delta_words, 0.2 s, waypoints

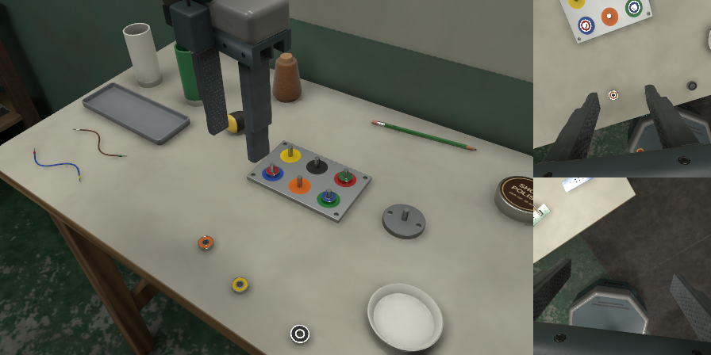R 291 277 -109, 0 100 0, 23 0 -97, 128. L -49 315 390, 0 100 -1, 69 0 -72, 59. Camera 1293, -4 70 71, 100 5 0

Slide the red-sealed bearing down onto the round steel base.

R right 0 tipaway 0 L right 8 down 12 away 30 tipaway 1 ccw 13 close 13
